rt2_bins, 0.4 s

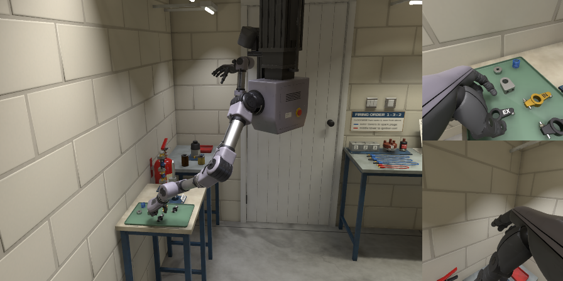R 579 -122 691, 45 50 -74, 89 -24 38, 96, tips 15 -12 123, 26 105 124, 5 106 125, -16 106 122, -40 102 103. L 359 535 51, 23 -40 -88, -76 -65 9, 32, tips 15 -14 124, 23 -78 126, 5 -44 74, -11 -40 66, -27 -38 60. Base. Camera -1016 1383 912, 71 -64 -28, -67 -74 -2

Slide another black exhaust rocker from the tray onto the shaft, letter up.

0 128 128 128 128 128 128 0 128 128 128 128 128 128 128 128 128 128 128 128 128 128 128 120 133 120 127 128 143 168 128 128 128 128 128 128 128 128 128 128 128 128 128 128 128 128 128 128
